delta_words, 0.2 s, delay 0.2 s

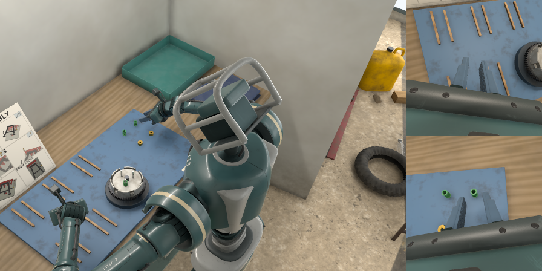R -137 1311 1360, -69 66 30, 40 0 92, 32. L -344 1236 811, -32 75 58, 87 -1 49, 21. Base. Camera 2233, 7 72 69, 100 -9 0

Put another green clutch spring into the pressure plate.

R left 21 down 24 away 6 L right 0
